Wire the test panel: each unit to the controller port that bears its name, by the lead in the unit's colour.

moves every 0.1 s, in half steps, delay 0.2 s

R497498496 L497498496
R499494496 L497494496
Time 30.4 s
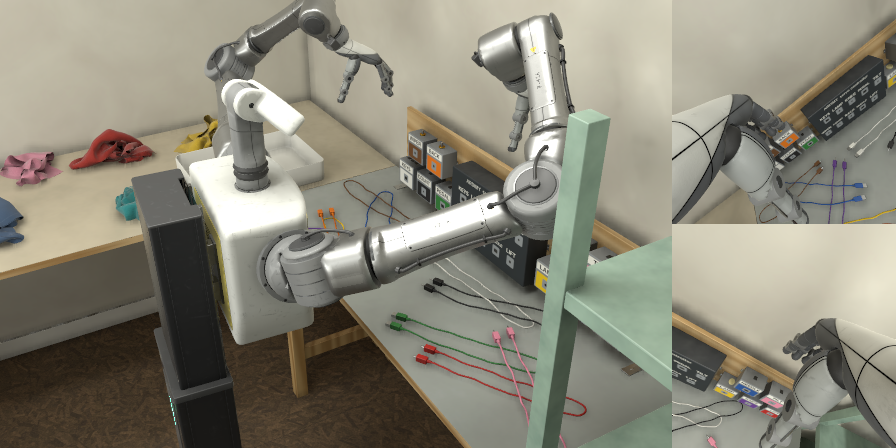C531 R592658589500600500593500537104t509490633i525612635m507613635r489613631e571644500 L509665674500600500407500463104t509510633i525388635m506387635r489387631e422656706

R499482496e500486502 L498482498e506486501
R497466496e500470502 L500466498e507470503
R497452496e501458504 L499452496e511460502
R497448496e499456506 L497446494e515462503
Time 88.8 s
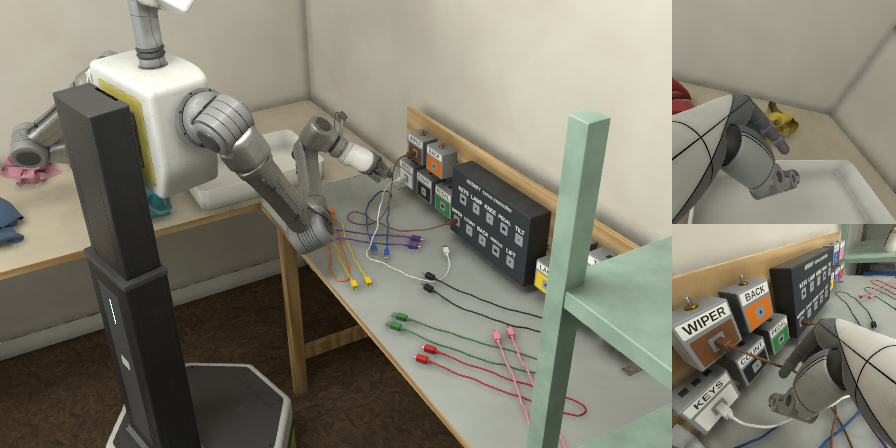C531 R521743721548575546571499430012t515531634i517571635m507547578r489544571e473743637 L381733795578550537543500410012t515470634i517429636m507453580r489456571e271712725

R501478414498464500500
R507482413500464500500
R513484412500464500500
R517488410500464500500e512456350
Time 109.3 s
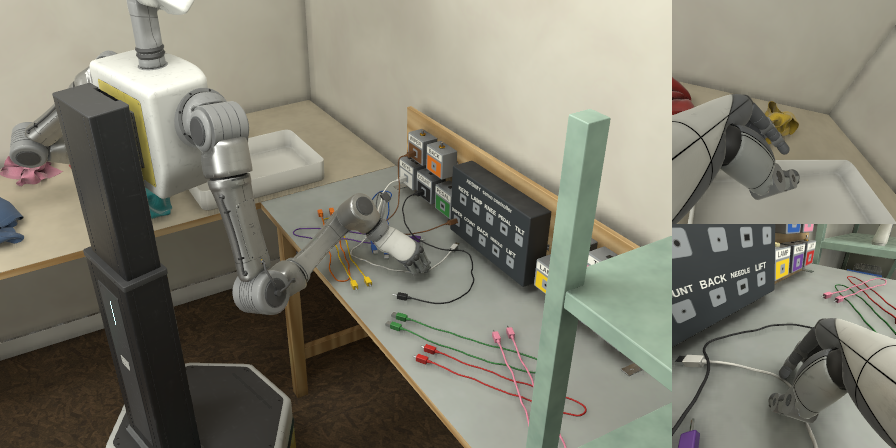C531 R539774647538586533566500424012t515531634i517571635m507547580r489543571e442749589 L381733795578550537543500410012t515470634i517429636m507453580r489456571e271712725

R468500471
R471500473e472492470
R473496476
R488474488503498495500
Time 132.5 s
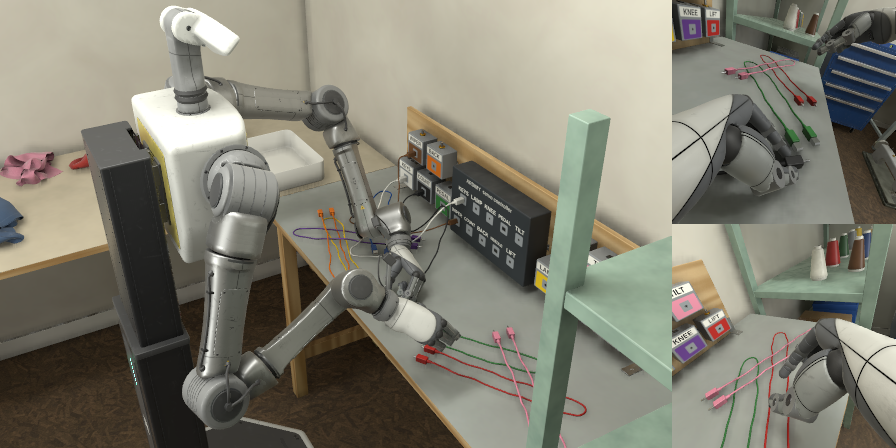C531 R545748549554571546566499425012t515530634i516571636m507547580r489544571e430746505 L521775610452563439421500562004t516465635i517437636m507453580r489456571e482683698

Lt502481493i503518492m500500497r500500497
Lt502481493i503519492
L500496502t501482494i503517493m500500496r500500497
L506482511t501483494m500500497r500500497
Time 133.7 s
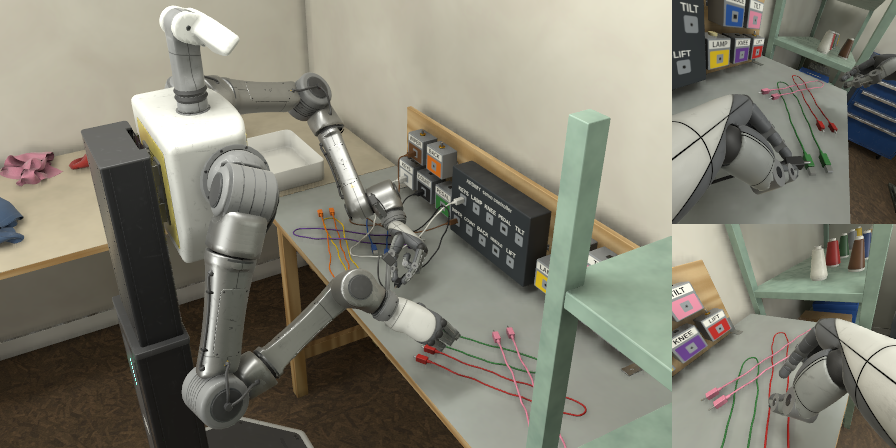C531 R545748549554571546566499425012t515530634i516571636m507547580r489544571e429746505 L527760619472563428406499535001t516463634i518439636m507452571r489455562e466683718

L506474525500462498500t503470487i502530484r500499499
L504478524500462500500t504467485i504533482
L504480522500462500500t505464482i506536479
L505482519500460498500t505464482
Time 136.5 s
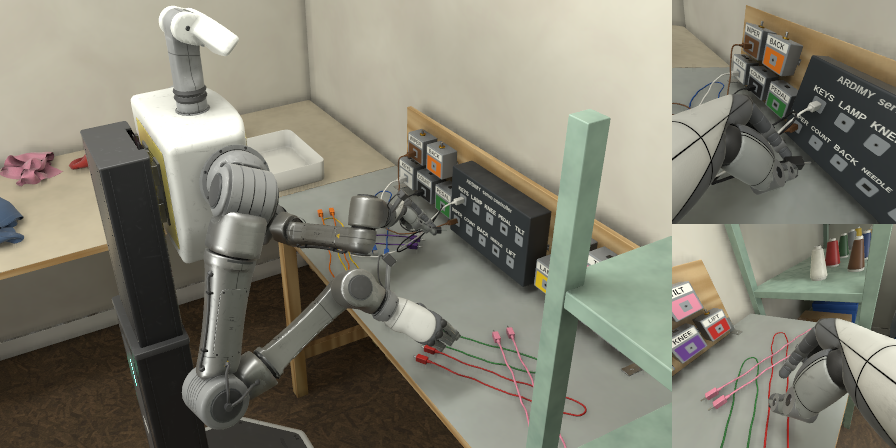C531 R545748549554571546566499425012t515530634i516571636m507547580r489544571e430746505 L550748652577563504506500400001t516462634i518439635m507451568r489454560e440745663

L523510516500462500500t503479493i504521491e567464486
L525514516500464500500t503478492i504523490e570458492
L529518517498464502500t504474489i504527487e571454489
L532522521498470502500t504471487i501530484e565454487
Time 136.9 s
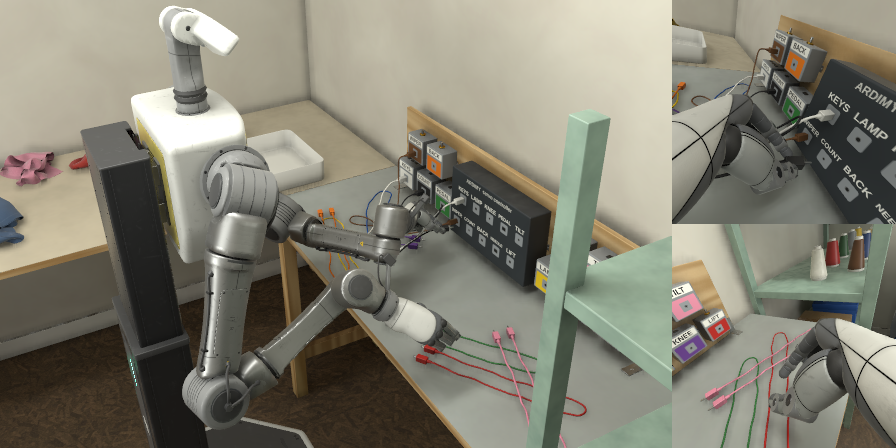C531 R545748549554571546566499425012t515530634i516571636m507547580r489544571e430746505 L555751656573563526533500406001t516462634i522439636m507451567r489454560e453738658

L534526520500478500500t505467485i504533482m500500501e555458488
L530528519500488500500t505463482i508537479e540466499
L523522514t505463482e528476507
L512512508t505462482e516486507
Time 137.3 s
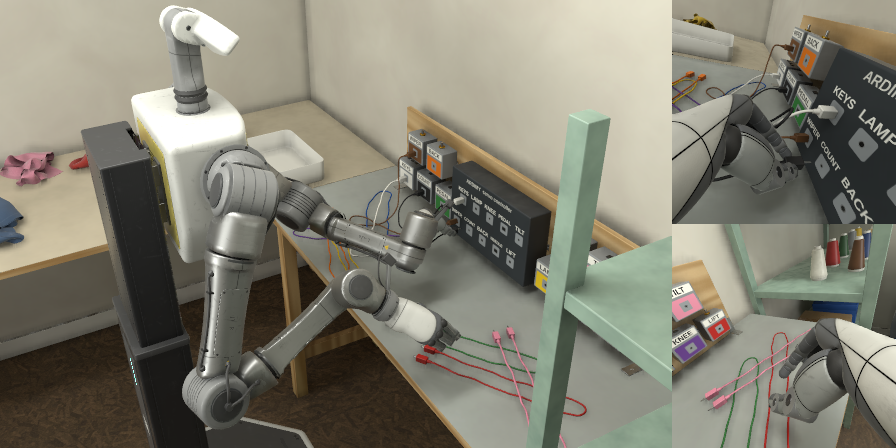C531 R545748549554571546566499425012t515530634i516571636m507547580r489544571e430746505 L563757661567563539549501413001t516462634i517439635m507452567r489454560e465730657

Lt505462482
Lt504465484i507535482
Lt503473489i505528487m500499499r500499499
Lt502481493i504521492
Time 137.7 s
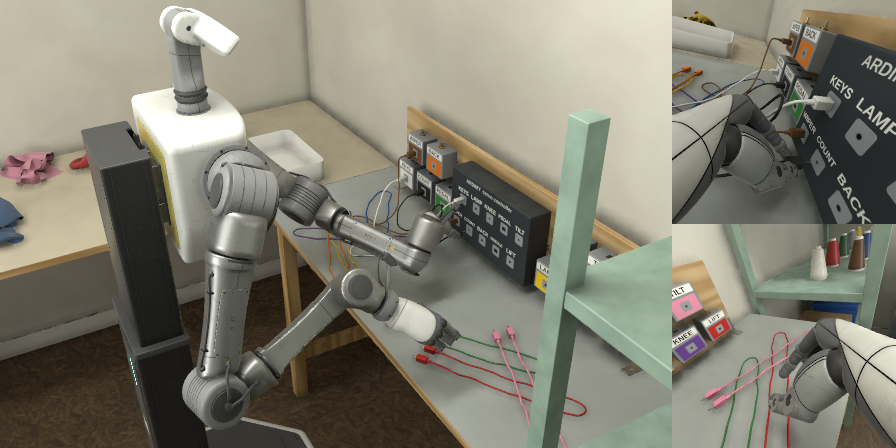C531 R545748549554571546566499425012t515530634i516571636m507547580r489544571e430746505 L565759662567563538549500413001t517462634i517439636m507452568r489454560e467728658

Lt502482494i503520492
Lt502481494
Lt502481494r500501501
Lt502481493m500501501
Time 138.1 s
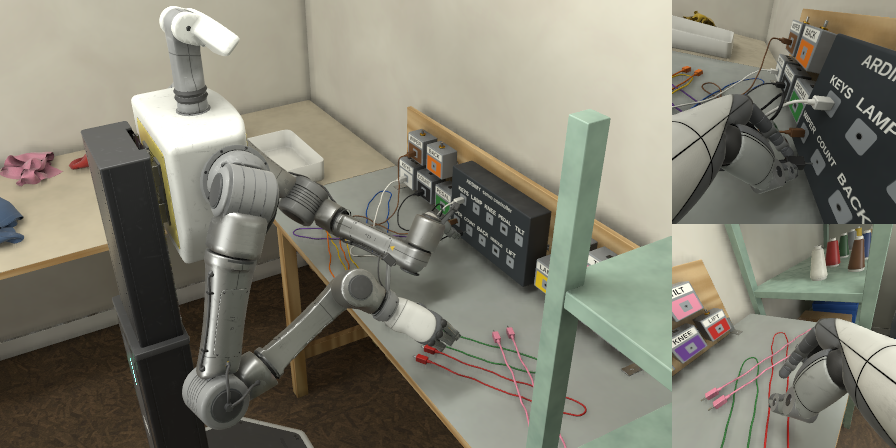C531 R545748549554571546566499425012t515530634i516571636m507547580r489544571e430746505 L565759662567563538549500413002t516463634i518439636m507451567r489453559e467728658

Lt502481493
Lt502481493
Lt502481493
L503498504498498500500t502481493
L512498508494496501500t502481493e516484499
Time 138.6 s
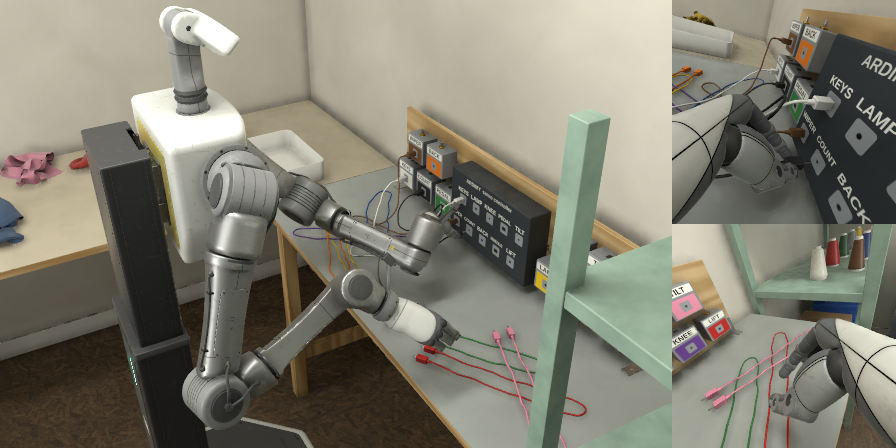C531 R545748549554571546566499425012t515530634i516571636m507547580r489544571e430746505 L565759662567564538549500413002t516463634i517438636m507452568r489454560e466728658

L516498509494498501500t502481493e521480502
L514498510t502479492i504522491e517482505
L514498510498500500500t502481493i504520492e516484501
L516500511t502481493e518484497
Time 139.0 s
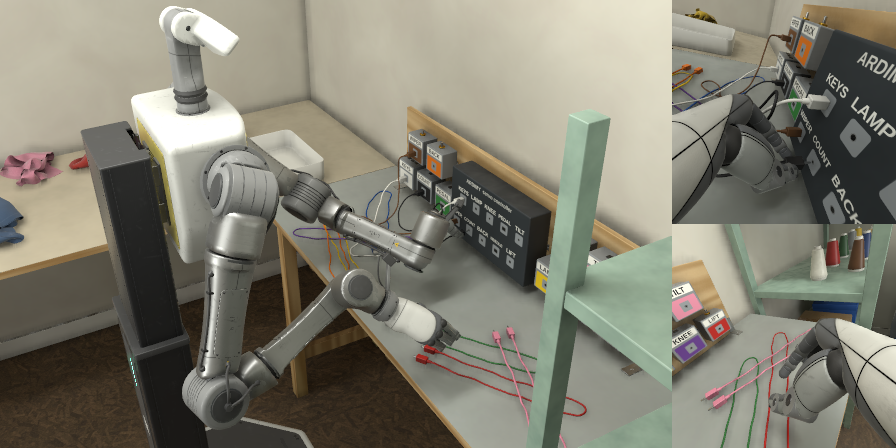C531 R545748549554571546566499425012t515530634i516571636m507547580r489544571e430746505 L567759664566565537551498414002t516463634i517438636m507452568r489454560e470725658

L516500509t502477492i503524490
L511500506t503474490i503528487
L509502505t503470488i502532485
Lt504467485i504535482
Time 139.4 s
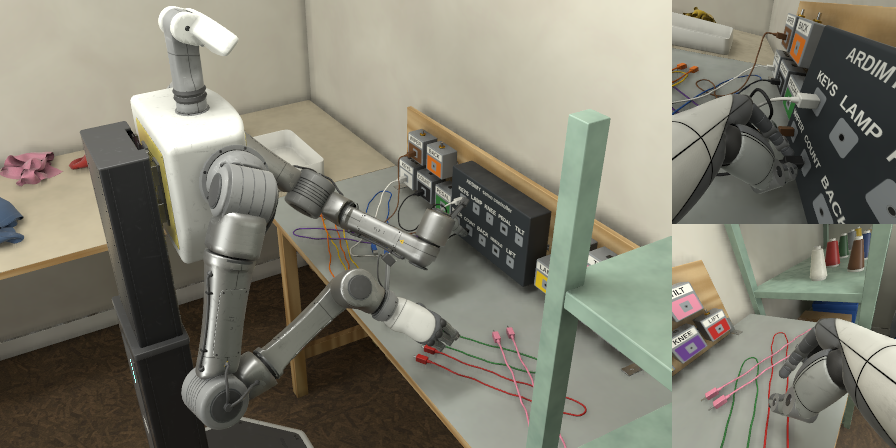C531 R545748549554571546566499425012t515530634i516571636m507547580r489544571e430746505 L570759665566565537551498414001t517462634i521438636m507452568r489454560e472723658

L504500501t505464482i508538479
L507500505t505462481i508540477
L509500505t505462481
L509502506t505462481
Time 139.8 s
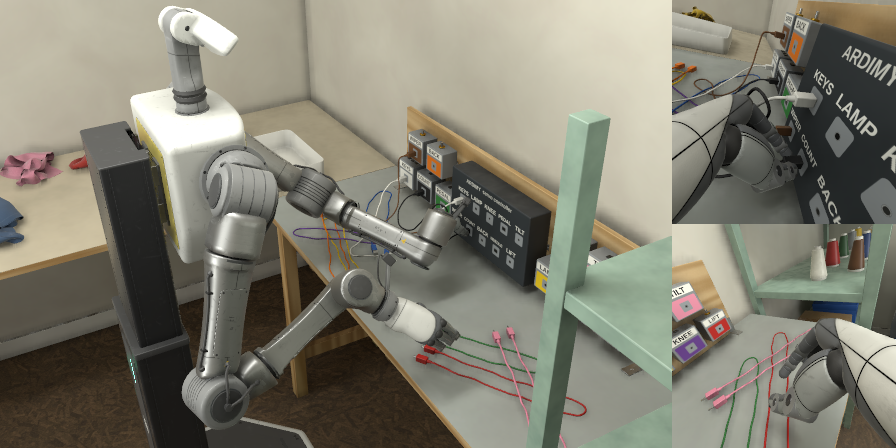C531 R545748549554571546566499425012t515530634i516571636m507547580r489544571e430746505 L571759665566565537551498414000t517461634i517438636m507452568r489454560e472722657

L505502505t505462481
L496500503t505462481
L494498501t505462481
Lt505462481
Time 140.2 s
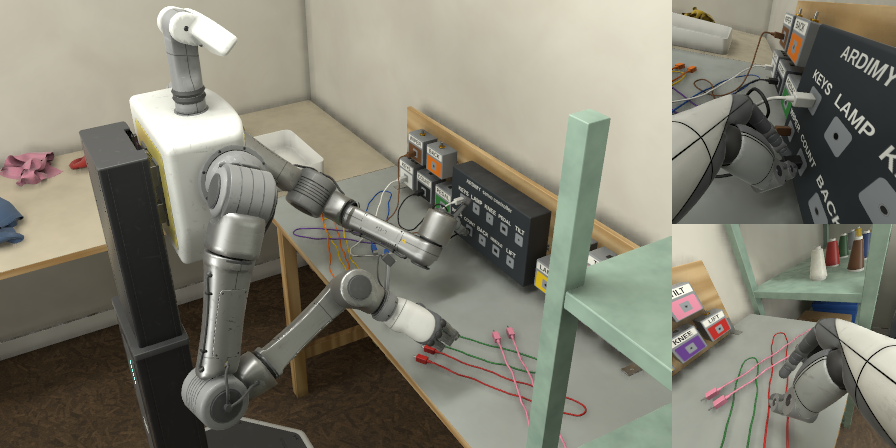C531 R545748549554571546566499425012t515530634i516571636m507547580r489544571e430746505 L571759665566565537551498414000t517461634i517438636m507452568r489454560e472722657

Lt505462481
Lt505462481
Lt504465484i507537480
Lt503473489i506530486m500499499r500499499
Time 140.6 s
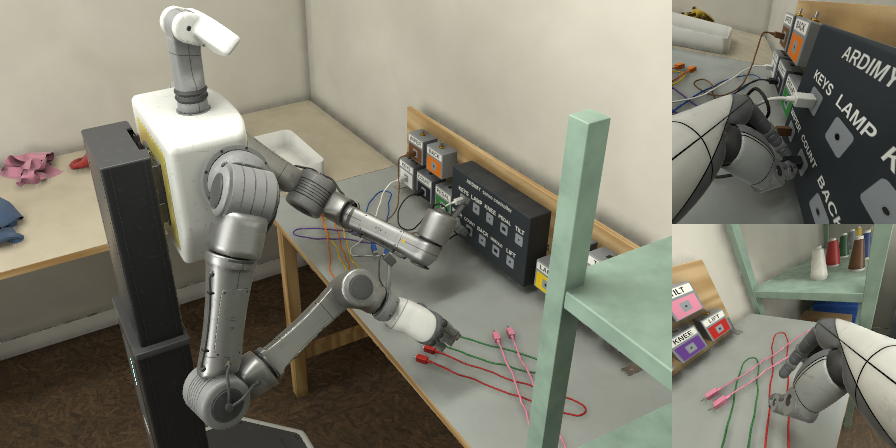C531 R545748549554571546566499425012t515530634i516571636m507547580r489544571e430746505 L571759665566565537550498414000t517461634i517438636m507452568r489454560e472723658

Lt502481493i504522491
L496498503t502481494
L496498503t502481493i501522491
Lt503476491i497524489m500501501r500501501
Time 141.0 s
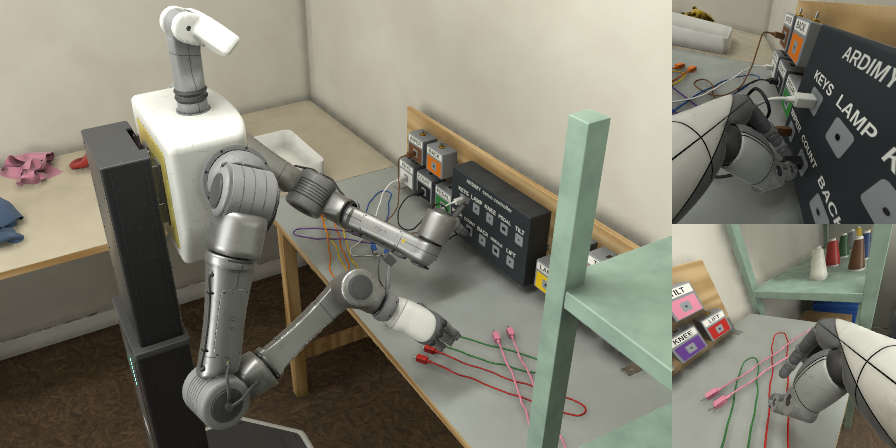C531 R545748549554571546566499425012t515530634i516571636m507547580r489544571e430746505 L570759665566566537551498414001t516462634i523438637m507451567r489453559e472723658

Lt503471489i499527487
Lt504468487i506531485
Lt505464484i507534482
Lt503472489i504528487m500499499r500499500
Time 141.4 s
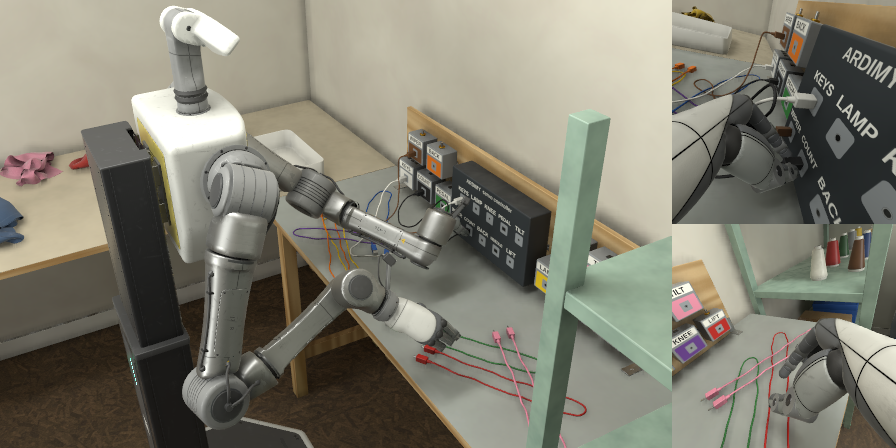C531 R545748549554571546566500425012t515530634i516571636m507547580r489544571e430746505 L570759665566565537550498414001t516463635i518439636m507452568r489454560e472723658

R500498502 Lt502477491i503523490r500499499
R517498507500492500500 Lt502482494i503517493m500500502r500501501
R541500515498484500500 L498498502t500495498i499503498m500501506r500501505
R561500522498476502500e582494461 L500498502t499505500i497493499m500503509r500503510
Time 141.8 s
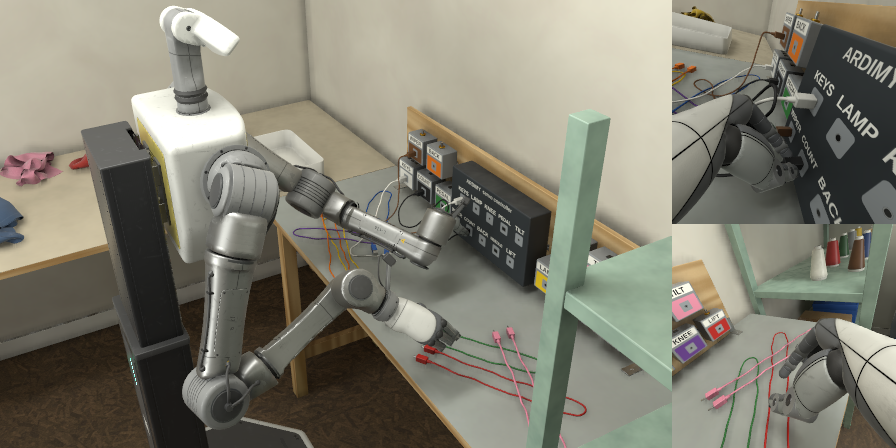C531 R546748549553571547566500425012t515530634i516571636m507547580r489544571e432746504 L570759665566565537551498414002t516463635i520439636m507451567r489453560e471723658

R572502526498470502500e597486450 L500498502t499506499i498490499m500500508r500501507
R572502526496466501500e598478446 Lt499506500i497490500m500500503r500501506
R567502525496466501500e595470449 L494496499i497492500m500500502r500501503
R563502523498466502500 L476480492t500501500m500500502e496500521
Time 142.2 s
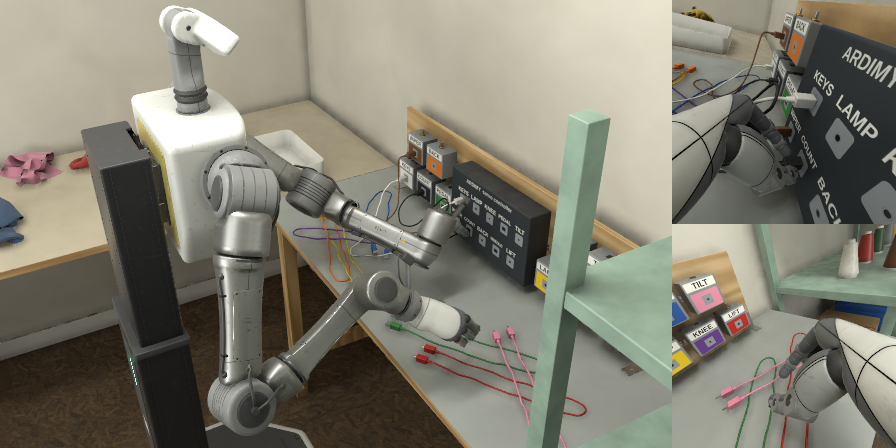C531 R559749555542572555579500439012t515530634i516571636m507547580r489544571e450743495 L571759665566566537551498414010t516468634i518432635m507452577r489455568e472723658

R561506522498464502500 L455464486e486508535
R556508520496464501500 L432450486500506502500i499500500m500500502e461534533
R552510519496466501500 L415442491500510502500e436556519
R548512518498466500500 L403440505500512502500i499502500e423562514
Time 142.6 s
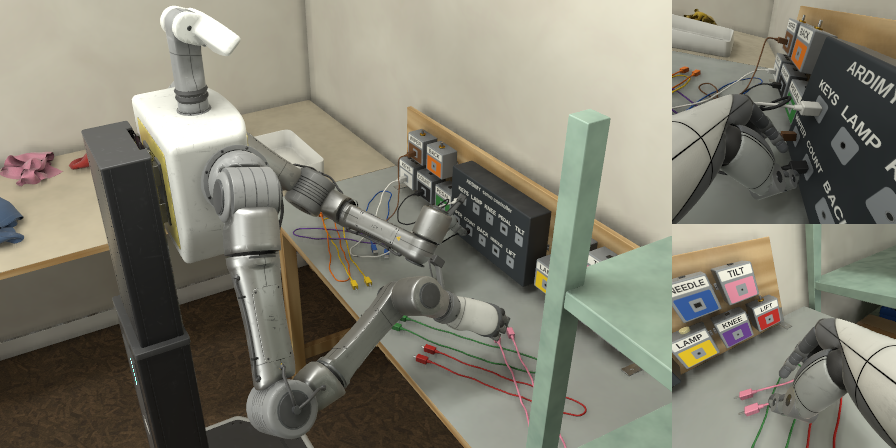C531 R573751560526574562592500462012t515530634i516571636m507547580r489544571e469735485 L565754663566566536550498413014t515470634i516426635m507452579r489457571e467726664

R546516516498464500500 L400442518500512502500i500503500e416562505
R541522515496466501500 L402448530500512502500e415556501
R537526512496468499500 L402454542500512502500i500502500e416548507
R524528508498474498500 L403460552502512502500e418538521
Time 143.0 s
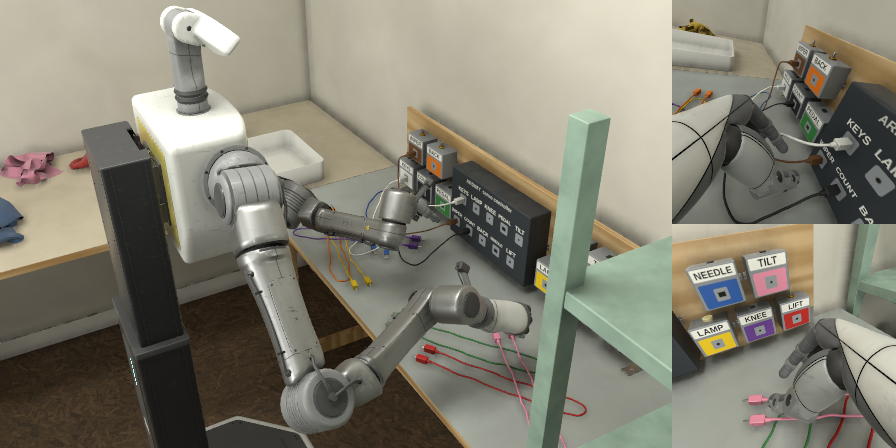C531 R583755564509575565599500487012t515530634i516571636m507547580r489544571e485723479 L545742664568567529541498409013t515470634i516428635m507453580r489457571e449740666

R513528504498482500500 L405468557502510502500i500501500e421528536
R504518501498490500500 L406476565502510502500
L409482571501510504500e413518546
L412492576501510504500e401524515
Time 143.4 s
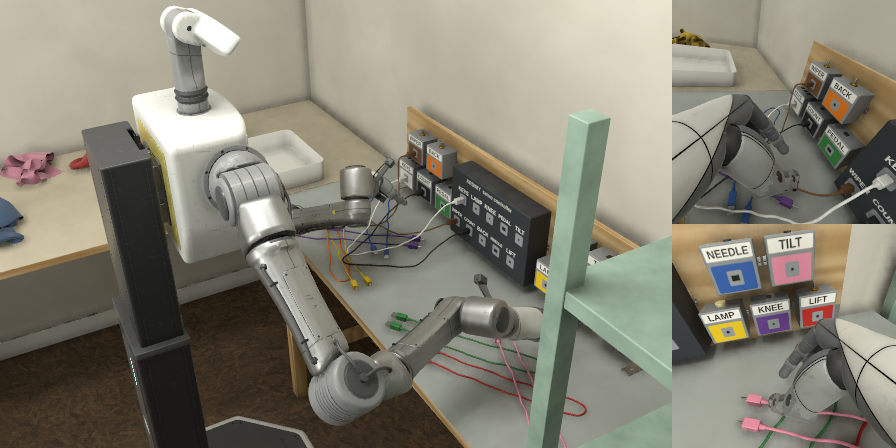C531 R587762565497577564600500504012t515530634i516571636m507547580r489544571e493716477 L525734674569569522532498405013t515470634i516429636m507453580r489457571e431746674

L416502578500508502500e392528487
L421516579502508502500e386526473
L423526581502508502500e383512494
L425540580502506500500e380498521
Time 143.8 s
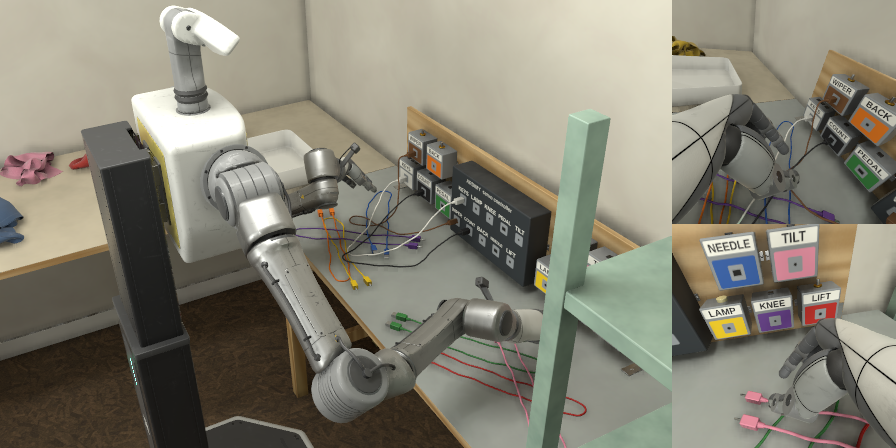C531 R587762565497577564600500504012t515530634i516571636m507547580r489544571e493716477 L507734690569570516525498403013t515470634i516429636m507453580r489457571e408752674

L430550573502504500500e382486531
L441552559e398482522
L455546543500502500500e423484512
L473528521e456490504
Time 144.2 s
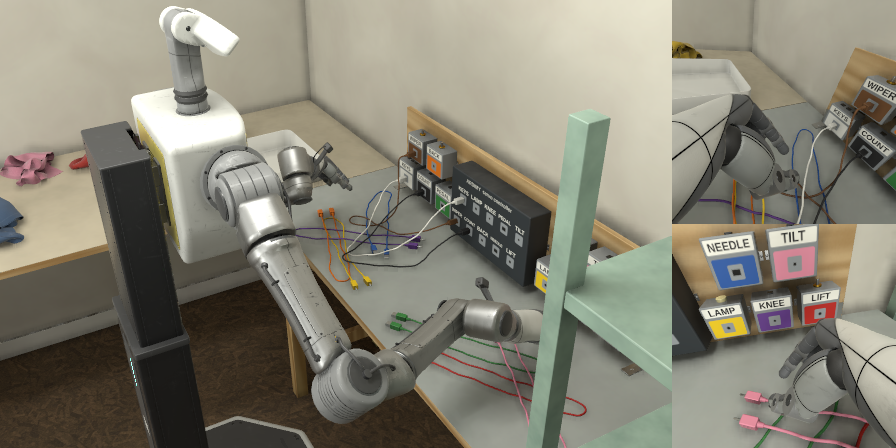C531 R587762565497577564600500504012t515530634i516571636m507547580r489544571e493716477 L492743706569571514520500402013t515470634i516429636m507453580r489457571e383749679

L489510506e488496500
L498500500
hold
hold
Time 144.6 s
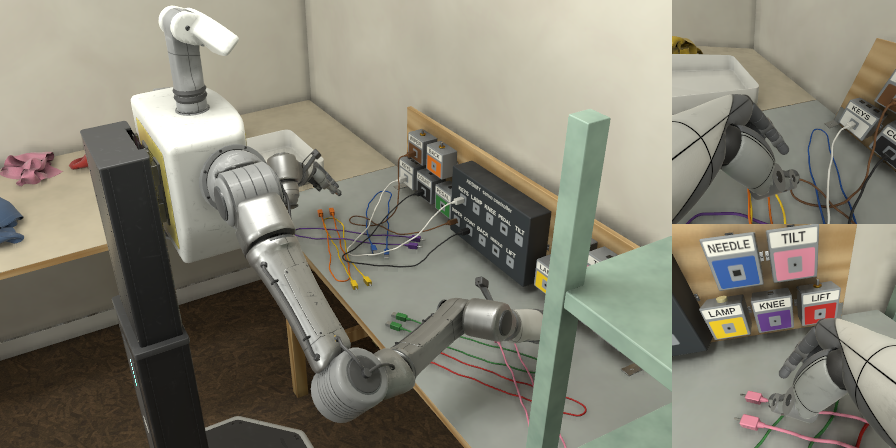C531 R587762565497577564600500504012t515530634i516571636m507547580r489544571e493716477 L488748710569571513519499402013t515470634i516429636m507453580r489457571e377748679

hold
R496496501
R496496501
R496496501
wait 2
R497510517
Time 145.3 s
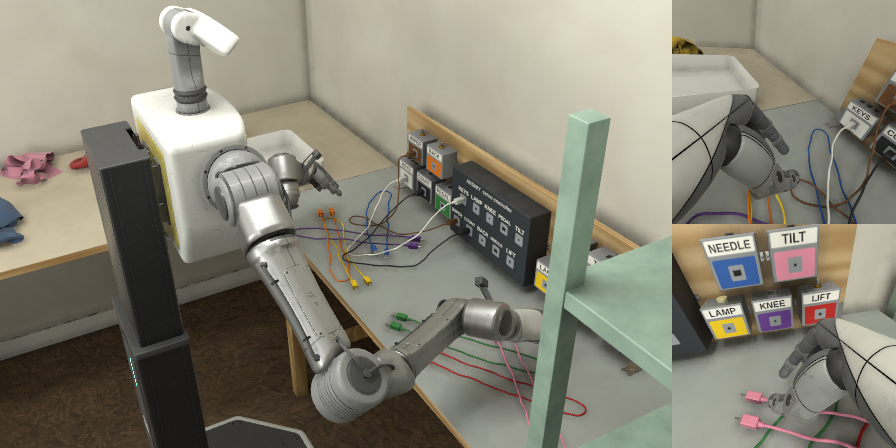C531 R587762565497577564600500504012t515530634i516571636m507547580r489544571e493716477 L488748710569571513519500402013t515470634i516429636m507453580r489457571e377748679

R497524531
R499534539500498500500
R499536539
R498534535500498498500
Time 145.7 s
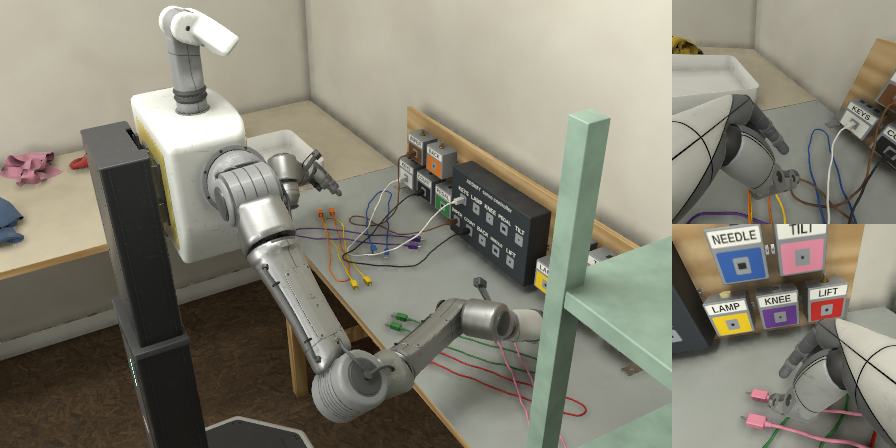C531 R587766570497577564600500505012t515530634i516571636m507547580r489544571e494721482 L488748710569571513519500402013t515470634i516429636m507453580r489457571e378748679

R496530525500498498500
R497524515
R497516509500498500500
R499506504
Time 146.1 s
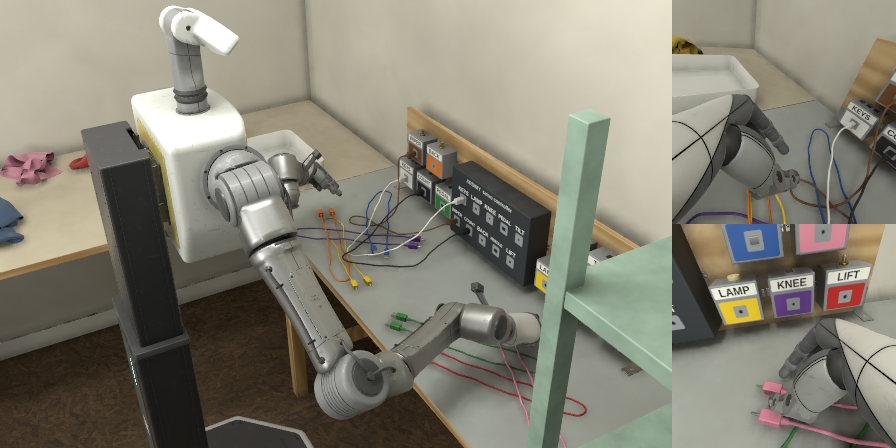C531 R587773576496577564600500506012t515530634i516571636m507547580r489544571e494726488 L488748710569571513519500402013t515470634i516429636m507453580r489457571e377748679

R498500502
hold
hold
Rt500502500i500498500
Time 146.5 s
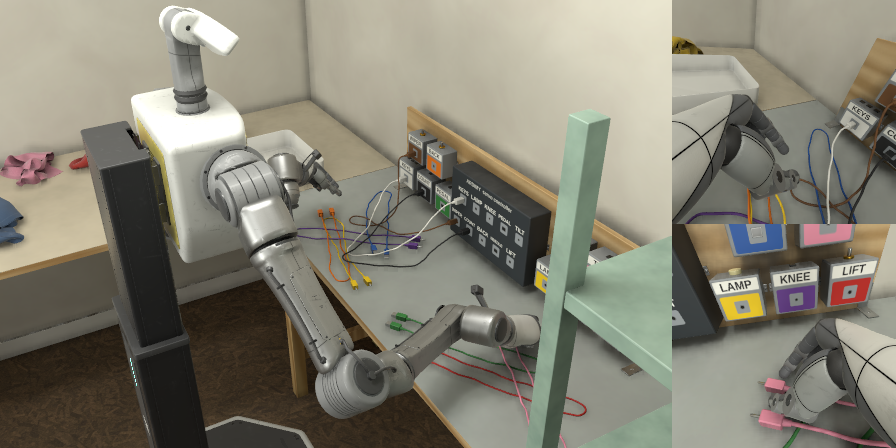C531 R587774577495577564600500507012t515531634i516571636m507547580r489544571e495726488 L488748710569571513519500402013t515470634i516429636m507453580r489457571e377748679

Rt501504500i501495500
Rt501504500
Rt500504500i500494500
Rt501504500i500495500
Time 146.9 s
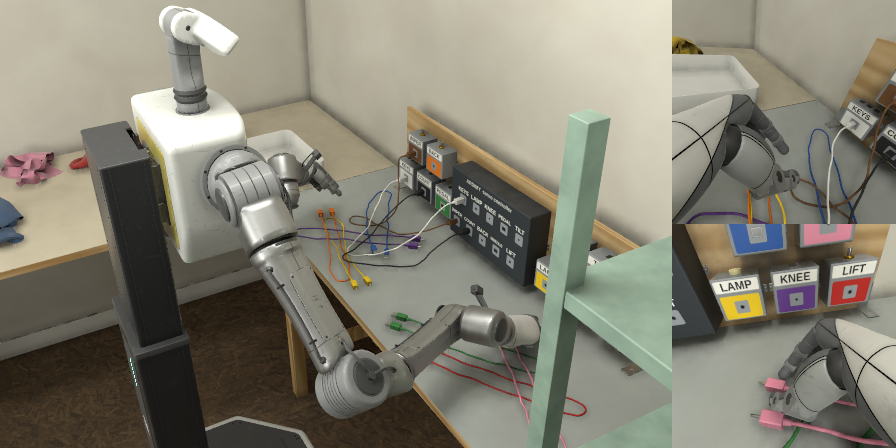C531 R587775577495577564600500507007t516534634i517567636m507547580r489544571e495726488 L488748710569571513519500402013t515470634i516429636m507453580r489457571e377748679

Ri500495500
Rt500499500i500498500
Rt501513496i502486495m500500498r500500499
Rt503525490i505475488m500500496r500500497
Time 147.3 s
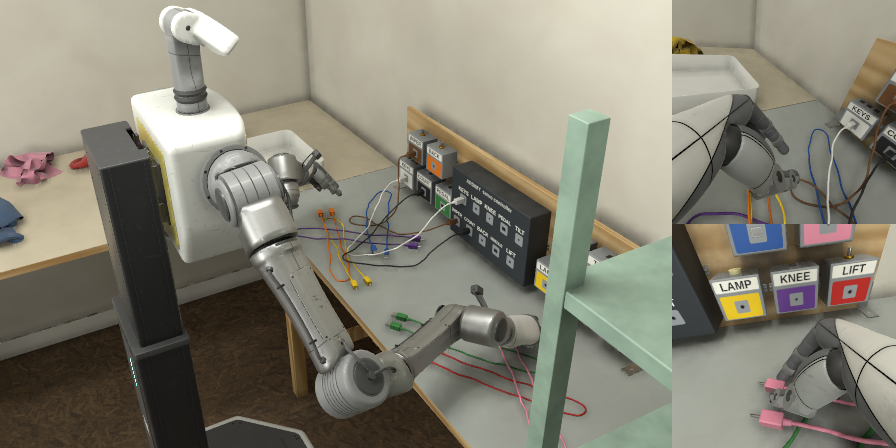C531 R587775577495577564600500507004t516536634i517564636m507547580r489544571e495726488 L488748710569571513519500402013t515470634i516429636m507453580r489457571e377748679

Rt504534484i507468482
R498494498t503526489i505476489m500500497r500500497
R498476488t502517494i503484494m500500497r500500497
R498456478500504500500t501516494i503485494m500500497r500500497
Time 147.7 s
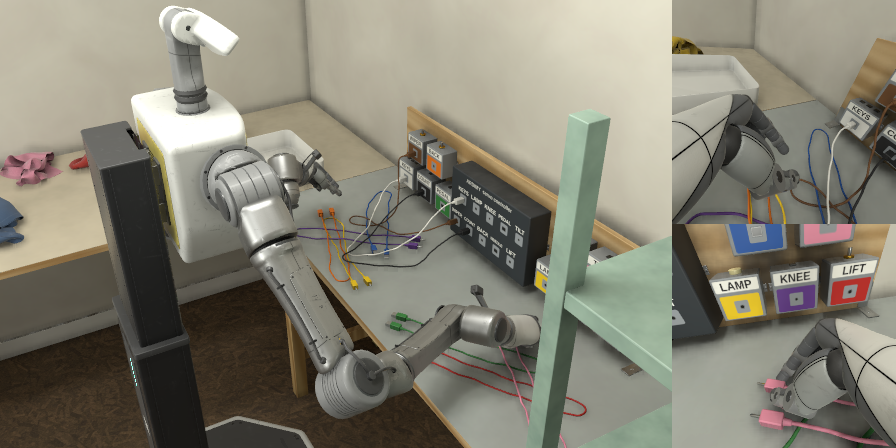C531 R587774577495577564600500507000t516538634i517561635m507547576r489544568e494726488 L488748710569571513519500402013t515470634i516429636m507453580r489457571e377748679

R497438470500516500500t501516495i503484494m500500497r500500497
R494428468500526500500t501517495m500500497r500501497
R497430470500534500500t502520493i503480492m500500497r500501497
R500438476500538500500t503525490i504477489m500500497r500501497
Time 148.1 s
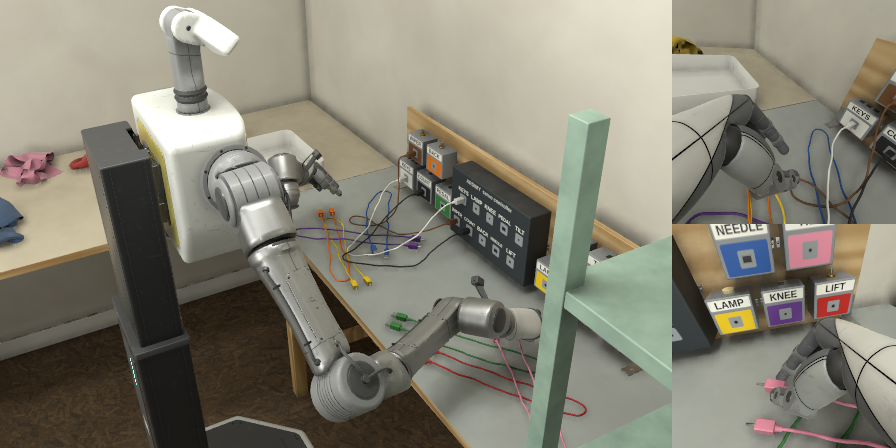C531 R587763571502577564600500497001t516537634i518562635m507547572r489544564e490725484 L488748710569571513519500402013t515470634i516429636m507453580r489457571e377748679

R505446481498540500500t503528488i504473487m500500497r500501498
R509452482498540500500t504531486i506470485m500501498
R512454486500540498500t504534483i507467482m500501498r500501499
R514456487500538498500t504536482i507465480m500501499e512524545
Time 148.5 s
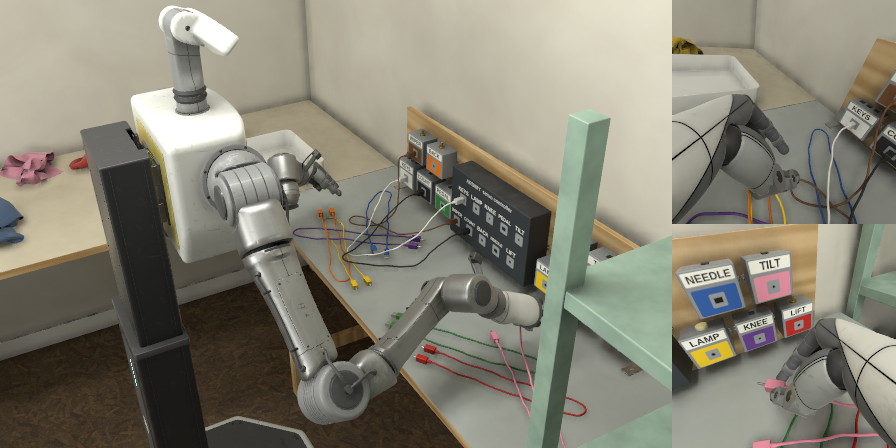C531 R589751566520577560595500468000t516538634i518561635m507548569r489546561e486732490 L488748710569571513519500402013t515470634i516429636m507453580r489457571e378748679

R516458489498538500500t504535482e522518547
R521460490498540500500t504535482e532516553
R525464494498540500500t504535482
R530466495498540500500t504535483
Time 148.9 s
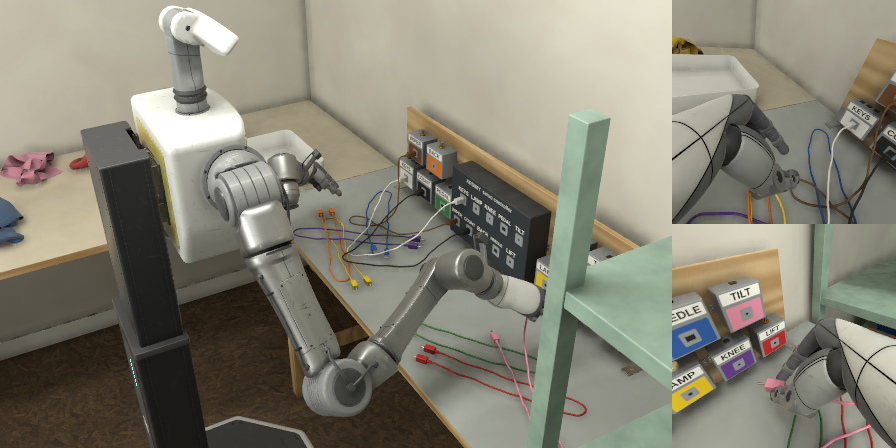C531 R593742562536577552582500443000t517538633i518561635m507548568r489546560e489737499 L488748710569571513519500402013t515470634i516429636m507453580r489457571e378748679

R532466498498540500500t504535483
R535468504500540500500t504535483
R540472507500538500500t504535482
R544476510498538500500t504535482e561484570
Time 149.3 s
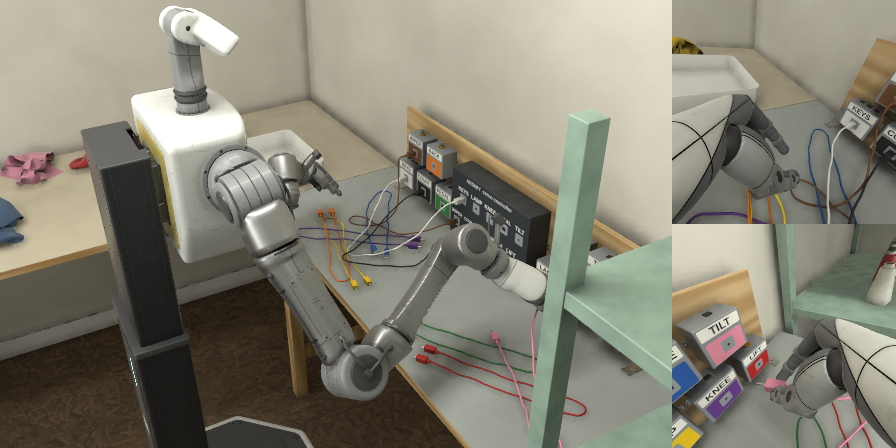C531 R601736561549578539562500422001t517538633i518561635m507548568r489546560e498738513 L488748710569571513519500402013t515470634i516429636m507453580r489457571e378748679

R550484518498534500500t504535482e561478568
R551492522498528500500t504535483e554476566
R544498521t504531485i506468483
R533500516500506500500t503528488i505472486m500500499
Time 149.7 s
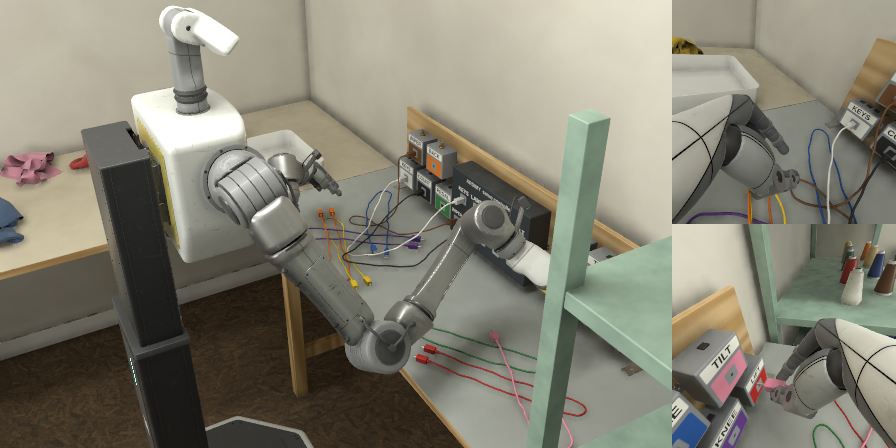C531 R612733564557578526541500409000t517538633i518561635m507548568r489546560e510734527 L488748710569571513519500402013t515470634i516429636m507453580r489457571e377748679

R516502507t504530486i506470484
Rt503528488i505471486
Rt502520493i503479491m500501499r499501499
Rt502515495i503484494
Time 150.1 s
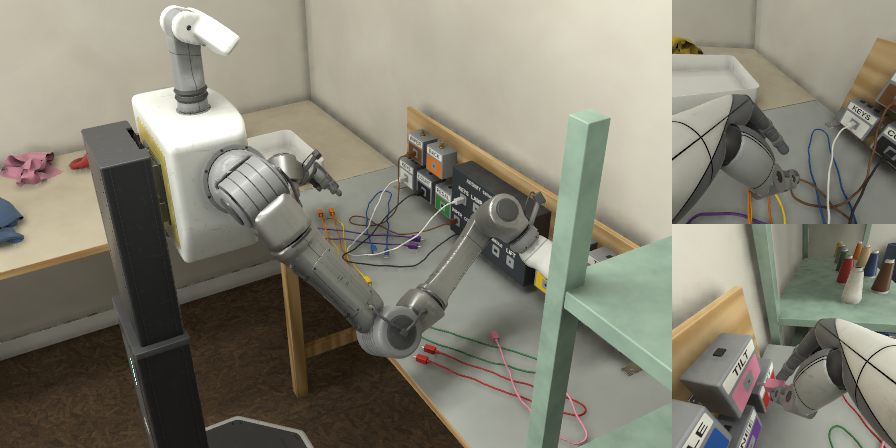C531 R617733566557578524539500408001t517538633i517562635m507549567r489546560e513733531 L488748710569571513519500402013t515470634i516429636m507453580r489457571e377748679

Rt502516495
Rt502517495m500499501
Rt502517494r500500501
R500498498t502517494
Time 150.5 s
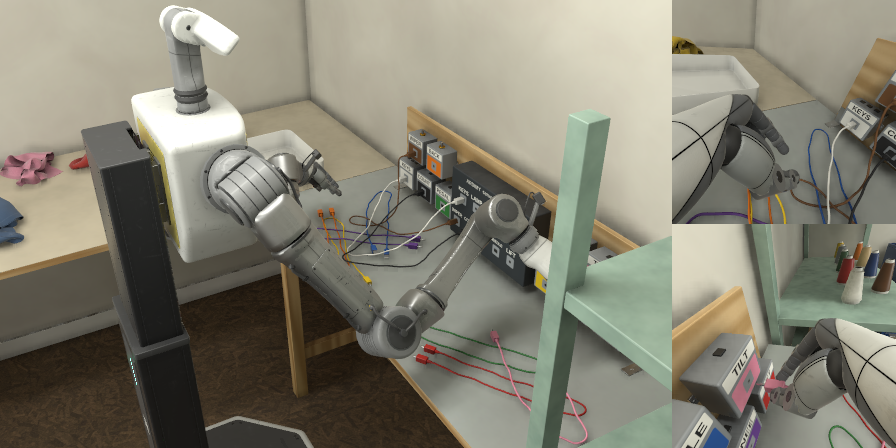C531 R617733566557578524539500408002t516537634i518562635m507549567r488547559e513733531 L488748710569571513519499402013t515470634i516429636m507453580r489457571e377748679

Rt502517494
Rt502516494
hold
hold
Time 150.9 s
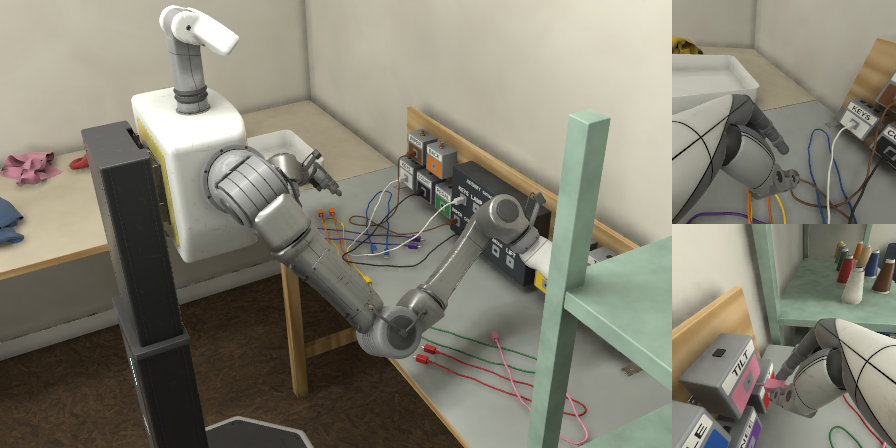C531 R617733566557578524539500408002t516537634i518562635m507548567r488547560e513733531 L488748710569571513519500402013t515470634i516429636m507453580r489457571e377748679

R502498502500502500500
R509500505498508498500
R511500506498508498500
R507500507
